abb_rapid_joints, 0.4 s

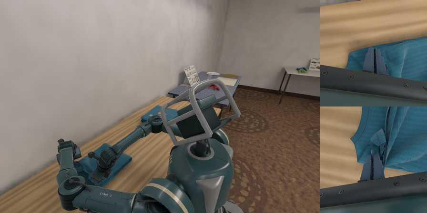R joints 97 -14 -100 72 -105 68 66, 482 196 826, 41 19 -89, 41 -91 0, 3. L joints 90 27 -94 52 -91 57 6, 714 203 828, 48 -17 -86, -34 -94 0, 2. Torso joints 246. Base. Camera -116 482 1530, 52 -74 -43, -82 -58 1
T_ROB_R: MoveAbsJ [97.0,-13.6,-100.1,71.7,-104.6,68.4,66.2], vmax, fine, tool0;
T_ROB_R: g_MoveTo 3.1;
T_ROB_L: MoveAbsJ [90.5,26.7,-94.4,52.3,-90.6,56.6,6.4], vmax, fine, tool0;
T_ROB_L: g_MoveTo 2.1;
Set_torso [246.5];
Set_base [0.0,0.0,0.0];

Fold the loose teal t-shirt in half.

T_ROB_R: MoveAbsJ [95.2,-16.3,-101.2,68.6,-105.6,67.3,66.3], vmax, fine, tool0;
T_ROB_R: g_MoveTo 1.8;
T_ROB_L: MoveAbsJ [88.8,27.8,-94.3,51.7,-90.4,55.2,4.5], vmax, fine, tool0;
T_ROB_L: g_MoveTo 2.9;
Set_base [0.1,-0.1,0.0];
